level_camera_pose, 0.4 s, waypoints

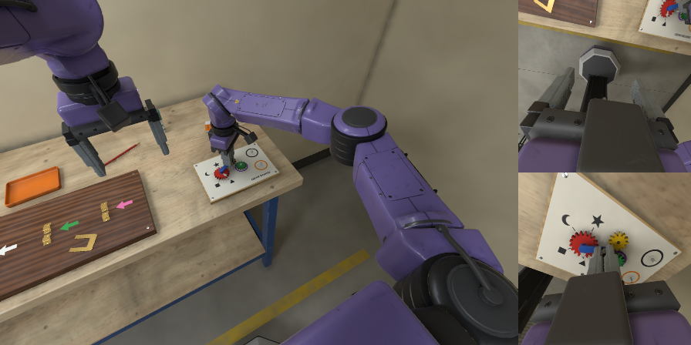R -97 565 530, 0 100 0, 33 0 95, 7. L -216 300 292, 0 100 0, 88 0 48, 94. Camera 612, 0 76 65, 100 0 0
R476641383500600500533500595007 L446575323500600500588500548094

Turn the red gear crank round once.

R480641376500600500533500595004
